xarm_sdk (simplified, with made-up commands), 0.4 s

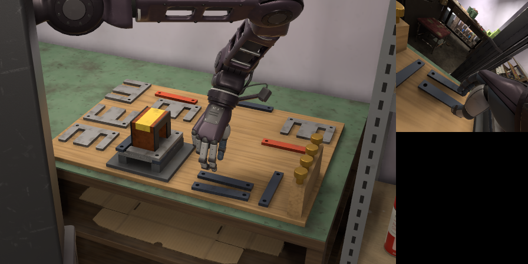R 185 -412 60, 4 -3 -100, -77 63 -5, 28, tips 12 19 105, 20 59 105, 5 60 105, -8 34 56, -18 33 50. Base. Camera -756 -202 700, 85 -15 -51, -17 -98 1
arm.set_servo_cartesian([185.3, -412.2, 59.6, -177.2, 0.0, -129.4])
arm.set_gripper_position(295)
arm.move_thumb(12.3, 19.0, 104.6)
arm.move_index(19.6, 59.3, 104.9)
arm.move_middle(4.9, 60.0, 104.8)
arm.move_ring(-8.4, 33.9, 56.0)
arm.move_little(-18.3, 32.7, 49.8)
base.move(0.0, 0.0, 0.0)

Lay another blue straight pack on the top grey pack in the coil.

arm.set_servo_cartesian([184.3, -415.3, 56.7, -180.1, -0.3, -122.8])
arm.set_gripper_position(293)
arm.move_thumb(12.9, 18.8, 103.9)
arm.move_index(19.6, 59.7, 104.7)
arm.move_middle(4.9, 60.0, 104.7)
arm.move_ring(-8.4, 33.9, 56.3)
arm.move_little(-18.2, 32.7, 49.6)
base.move(-0.1, 0.1, 0.0)
